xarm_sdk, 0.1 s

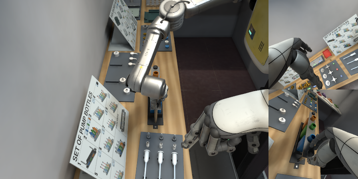R 507 89 998, 0 1 -100, -30 -95 -1, 33, tips 15 26 134, 25 75 135, 7 75 135, -11 44 71. L 414 538 1388, 0 0 -100, -100 0 0, 74, tips 9 10 133, 16 -112 134, 6 -47 80, -11 -44 72. Base. Camera 550 769 1760, 6 -71 -70, -100 -4 -4
right.set_servo_cartesian([506.8, 89.2, 998.1, -179.5, 0.2, -17.7])
right.set_gripper_position(270)
right.move_thumb(14.5, 26.2, 134.3)
right.move_index(25.2, 75.2, 135.5)
right.move_middle(6.6, 75.4, 134.9)
right.move_ring(-10.9, 43.6, 71.5)
left.set_servo_cartesian([414.3, 538.1, 1388.4, 179.9, -0.1, -90.0])
left.set_gripper_position(604)
left.move_thumb(8.7, 10.1, 133.0)
left.move_index(16.3, -112.2, 134.2)
left.move_middle(6.3, -47.3, 80.1)
left.move_ring(-11.2, -43.6, 71.8)
base.move(0.0, 0.0, 0.0)

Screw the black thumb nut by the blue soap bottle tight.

right.set_servo_cartesian([507.6, 88.2, 997.8, -180.3, 0.2, 9.1])
right.set_gripper_position(266)
right.move_thumb(14.6, 25.5, 134.5)
right.move_index(25.2, 75.1, 135.5)
right.move_middle(6.6, 74.7, 134.9)
right.move_ring(-10.9, 43.0, 71.4)
left.set_servo_cartesian([414.4, 537.9, 1388.5, 179.9, 0.0, -90.0])
left.set_gripper_position(603)
left.move_thumb(8.8, 9.9, 133.1)
left.move_index(16.8, -112.5, 134.8)
left.move_middle(6.3, -47.0, 80.6)
left.move_ring(-11.2, -43.6, 72.0)
base.move(0.1, 0.0, 0.0)
